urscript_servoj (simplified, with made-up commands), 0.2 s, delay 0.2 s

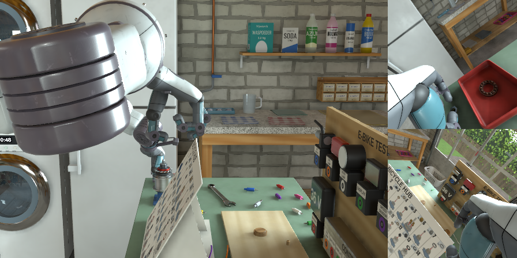R joints 114 54 -84 137 -114 84 -107, 542 -101 350, 0 -1 -100, 98 20 -1, 25, tips 24 26 133, 25 90 135, 9 54 93. L joints 74 78 -83 100 42 -78 113, 580 650 13, -1 0 -100, -21 -98 0, 12, tips 25 -35 133, 26 -81 136, 9 -54 93. Torso joints 519. Base. Camera 389 -1052 584, 19 96 -21, 98 -19 1
right: servoj([1.9851, 0.9389, -1.4670, 2.3904, -1.9938, 1.4622, -1.8686])
right: rq_move(201)
right: set_thumb([0.024, 0.026, 0.133])
right: set_index([0.025, 0.090, 0.135])
right: set_middle([0.009, 0.054, 0.093])
left: servoj([1.2976, 1.3623, -1.4546, 1.7447, 0.7266, -1.3658, 1.9806])
left: rq_move(229)
left: set_thumb([0.025, -0.035, 0.133])
left: set_index([0.026, -0.081, 0.136])
left: set_middle([0.009, -0.054, 0.093])
set_torso([0.519])
set_base([0.000, 0.000, 0.0000])

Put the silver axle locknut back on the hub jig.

right: set_index([0.025, 0.089, 0.136])
left: servoj([1.2877, 1.3535, -1.4614, 1.7312, 0.7170, -1.3499, 1.9922])
left: rq_move(236)
left: set_thumb([0.024, -0.038, 0.134])
left: set_index([0.026, -0.077, 0.136])
set_base([0.000, 0.000, -0.0003])
